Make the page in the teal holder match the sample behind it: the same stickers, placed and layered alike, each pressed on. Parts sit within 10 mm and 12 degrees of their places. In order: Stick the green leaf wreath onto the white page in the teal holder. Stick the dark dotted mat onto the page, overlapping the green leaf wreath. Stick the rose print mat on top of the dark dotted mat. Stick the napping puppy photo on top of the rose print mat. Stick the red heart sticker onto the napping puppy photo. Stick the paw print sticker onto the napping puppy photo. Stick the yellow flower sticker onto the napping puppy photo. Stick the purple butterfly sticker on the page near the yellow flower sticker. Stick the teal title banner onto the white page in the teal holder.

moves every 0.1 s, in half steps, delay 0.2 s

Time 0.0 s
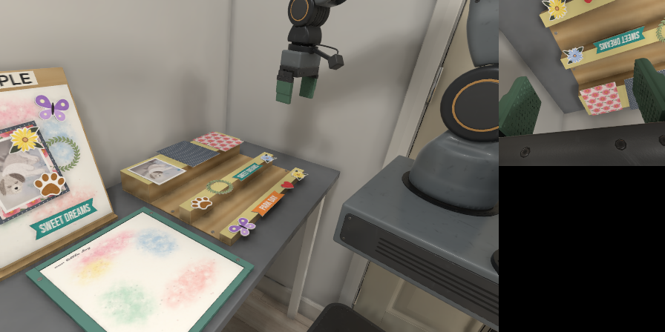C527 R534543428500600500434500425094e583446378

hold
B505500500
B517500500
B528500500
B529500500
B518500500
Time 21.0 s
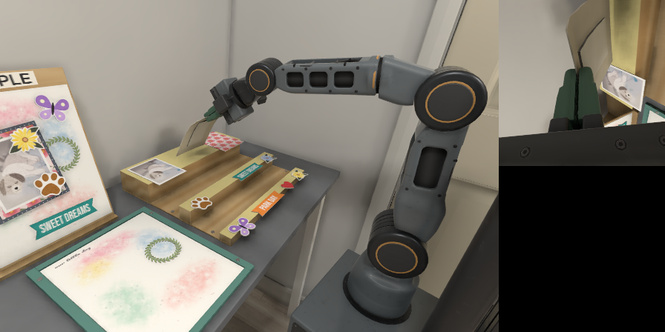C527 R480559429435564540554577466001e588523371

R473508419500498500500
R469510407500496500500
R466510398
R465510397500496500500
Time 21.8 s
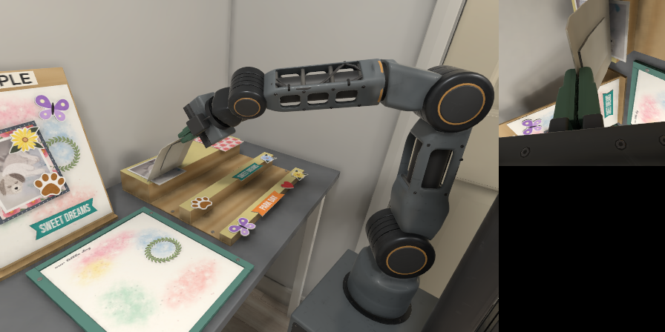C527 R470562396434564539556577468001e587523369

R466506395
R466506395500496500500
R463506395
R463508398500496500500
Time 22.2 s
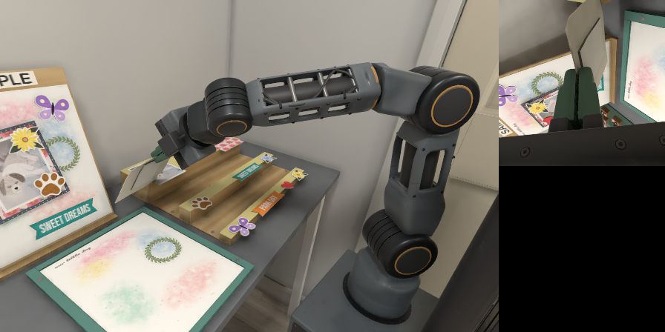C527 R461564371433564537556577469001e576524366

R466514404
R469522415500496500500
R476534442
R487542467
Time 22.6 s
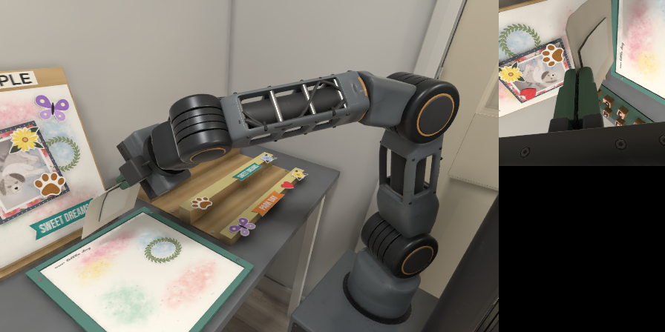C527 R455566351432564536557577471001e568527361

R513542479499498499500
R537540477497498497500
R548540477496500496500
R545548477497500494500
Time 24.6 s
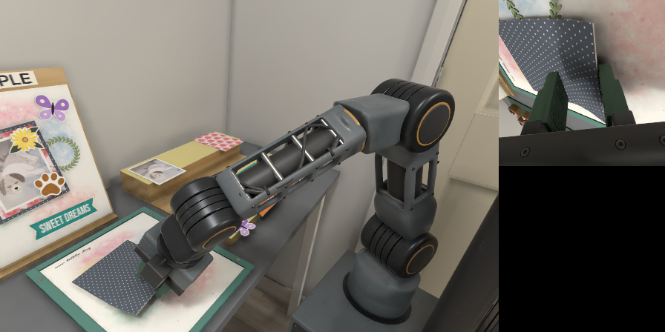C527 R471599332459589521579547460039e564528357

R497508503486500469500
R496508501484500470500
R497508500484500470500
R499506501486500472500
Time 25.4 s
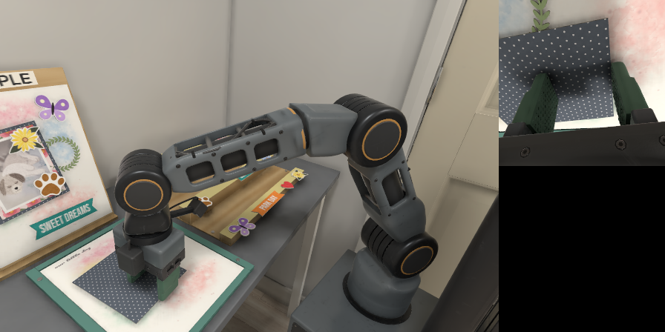C527 R470602333501600500589499455056e549536357

R501504501
R501510501
R500508500
hold
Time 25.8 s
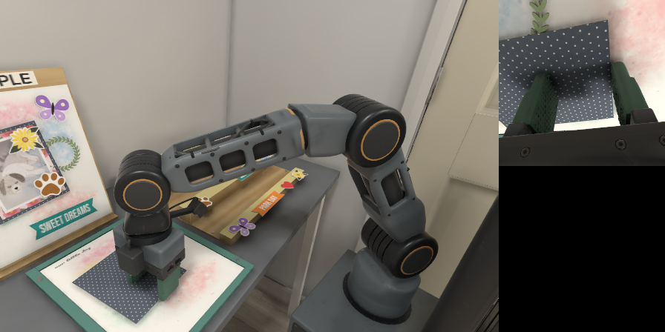C527 R471603333500600500589500455055e550536357

hold
R500494500
R500478500
R501450504500500500500
R503432514503500503500
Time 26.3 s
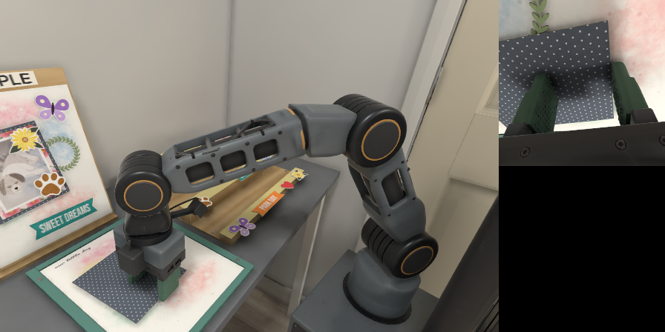C527 R470602333500600500589500455056e550535357

R510428541507502510500
R517436568508502517500
R522458588510502518500
R524480600511502520497
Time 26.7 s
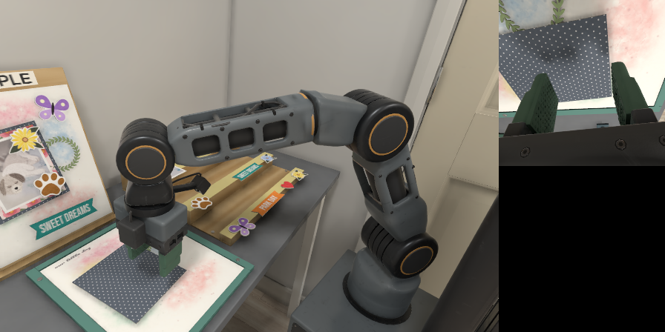C527 R471589337497600503589504455056e554533359

R527490606511502520500
R528492608513502518500
R527494606513502518500
R527494606513502518500
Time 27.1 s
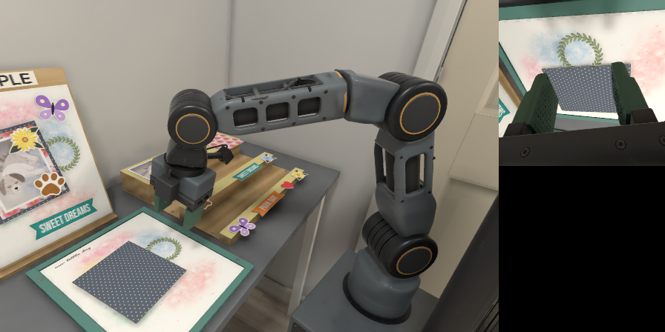C527 R476583358482598510587521454056e569526366

R528494605511502520500
R528494605511502520500
R527492606514504520500
R527492606514504520497
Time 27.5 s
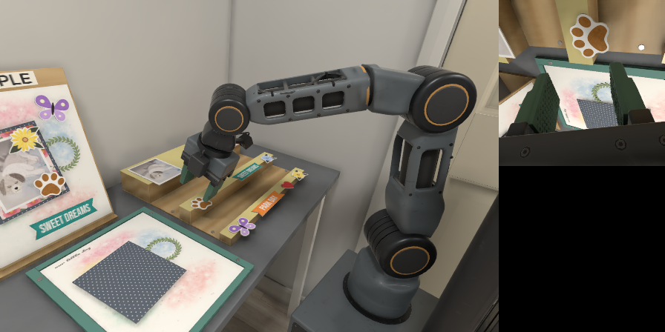C527 R482582381468593518582537456053e582523369

R527494606511502520500
R528494608511502520500
R527492609513504518500
R527492606513504518500
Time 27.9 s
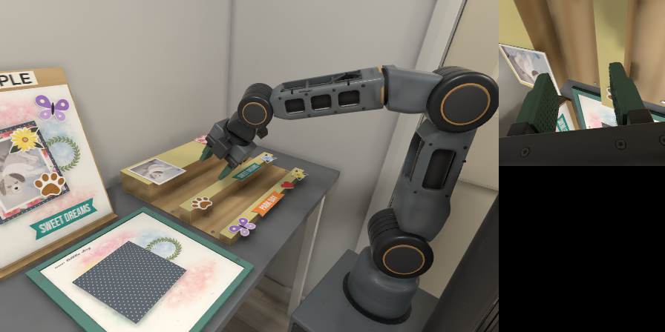C527 R489581407453584527573554459050e592523369

R527492606511502520500
R528492608513502521500
R527494609514504520500
R525498608511504517500
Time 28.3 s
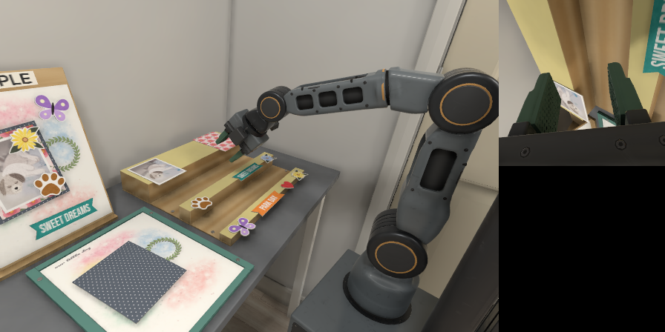C527 R494579427444575533565566462050e593523368

R518506600508502511500
R510518589
R497528562
R489532537
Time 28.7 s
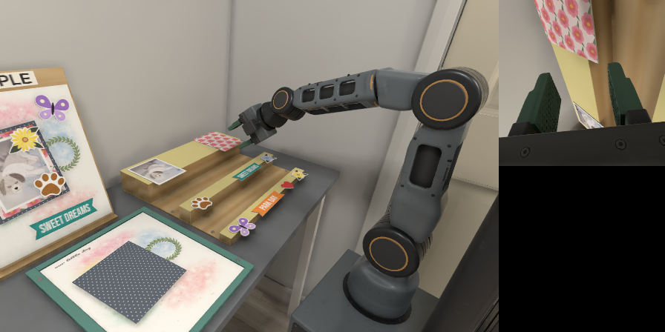C527 R499579449435565540556576466050e588523372

R490522516
hold
hold
R487510507499502501500
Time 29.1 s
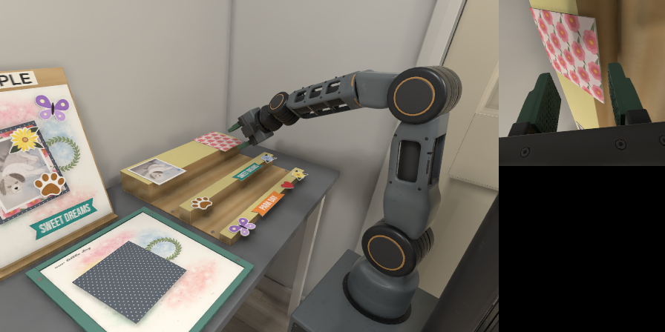C527 R497584459435565540555576467050e582524379

R476522513
R475526514
R482520513
R489506508
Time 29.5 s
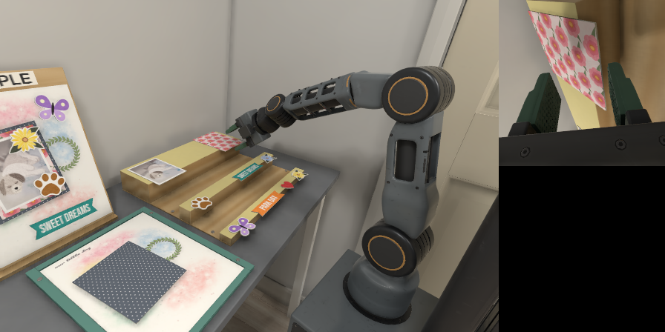C527 R495587460435565540555576466050e580524381

R496492501501500501460
R500488500501500501460
R500490500500500500460
R500488500
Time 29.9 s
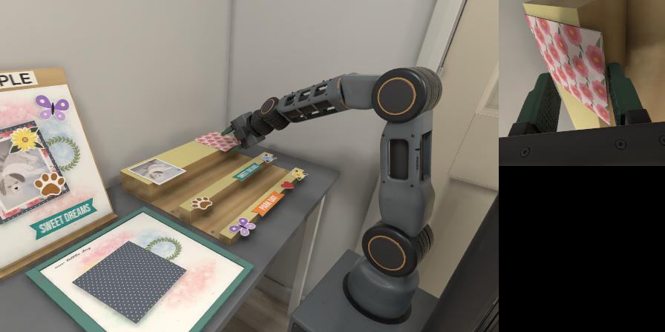C527 R492588462435564541554577466050e578525383

R501486499500500500460
R504486499500500500464
R504484499
R506480497
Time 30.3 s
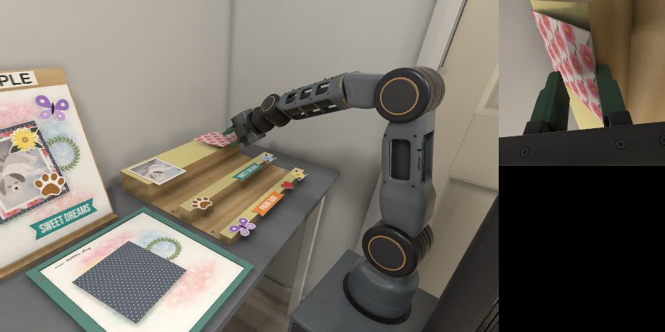C527 R492586461435564541554577466022e579525383

R506478497
R508474494
R510470493
R514462492
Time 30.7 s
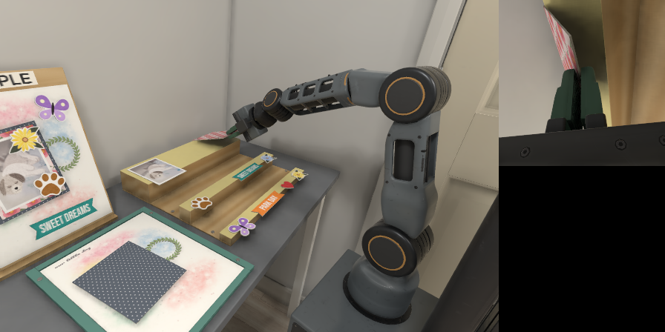C527 R493581461435564541554577466004e580524381

R514458492
R516456490
R518460490
R513474493
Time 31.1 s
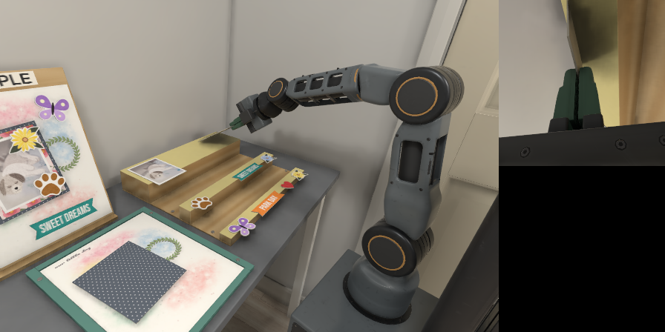C527 R496573459434563541554578467001e584523377

R503490497
hold
hold
R507498473
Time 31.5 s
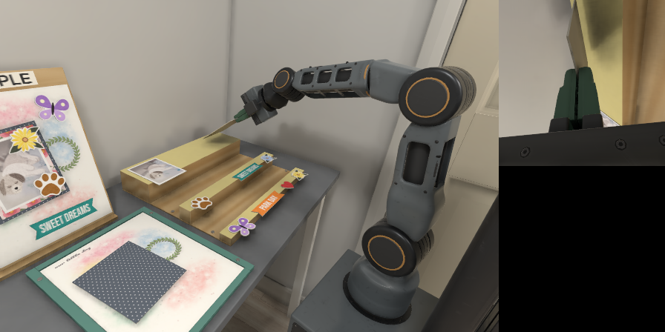C527 R498568458435564541554577466000e586523375

R516498442499498499500
R517496415
R513498402499498499500
R502498394499498499500
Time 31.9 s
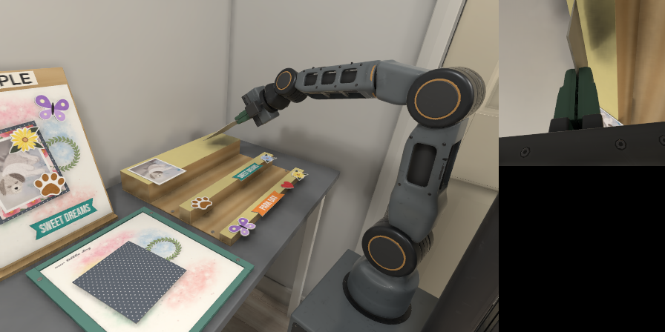C527 R500567452435564540555576466000e589523371

R487502391499496499500
R473506391497496497500
R463508392
R459508394499498499500
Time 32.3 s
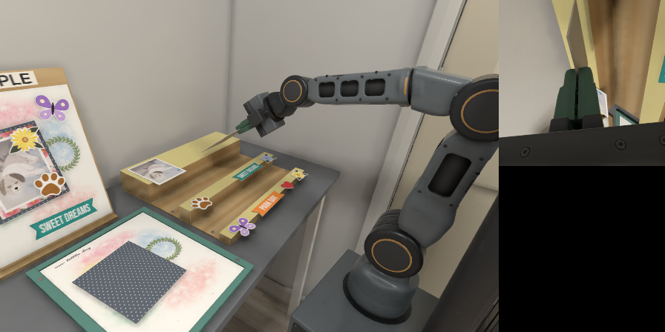C527 R500567430435565539556576467000e601524362

R459508394499496499500
R459508394497496497500
R458510392497496497500
R458510392
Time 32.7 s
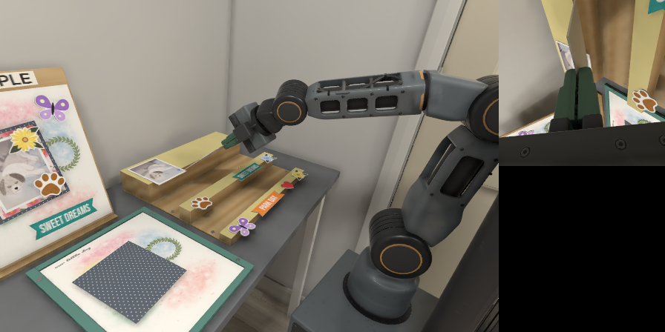C527 R493569407436567538558575467000e605524365

R459510394497496500500
R459510394496496499500
R459510394497498497500
R459508394497498497500
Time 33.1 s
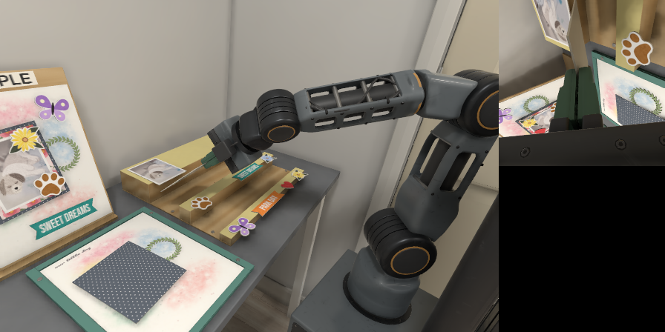C527 R484571384436568536559574467000e600523369

R461508392499496499500
R459510394499496499500
R461512395499496499500
R463514401497496497500
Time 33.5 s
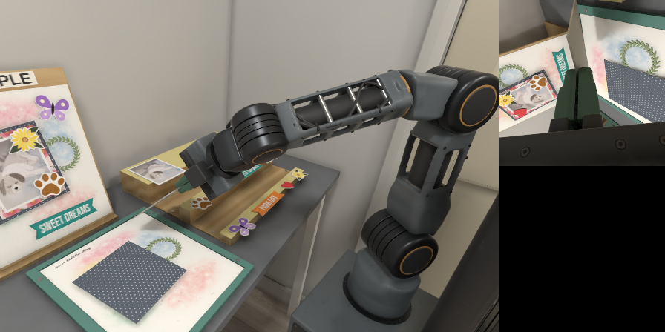C527 R476572361436569534561572467000e588523368

R465520411
R472532438
R485540465500500500528
R501538482
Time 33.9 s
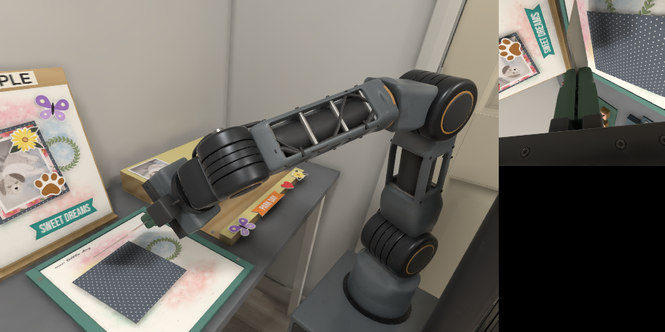C527 R467576338437571532563571468000e572526359

R513534487500498500540
R517532492499498499540
R516536493496500496540
R510540496493500490540
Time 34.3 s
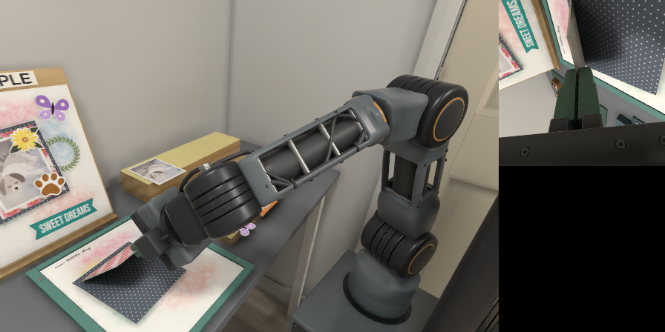C527 R468583334437570532563571468001e570526358

R504540499492500486540
R499538501489500480540
R497530503487500476540
R496524504486500472532
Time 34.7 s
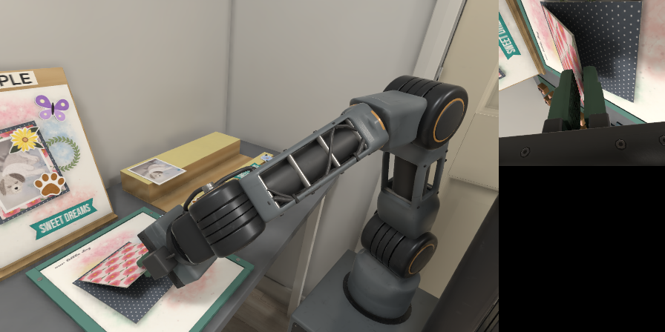C527 R470592332442576530567565465017e568527357

R496522504483500469500
R497516503482500467500
R496512501485498467510
R496510501484498470500
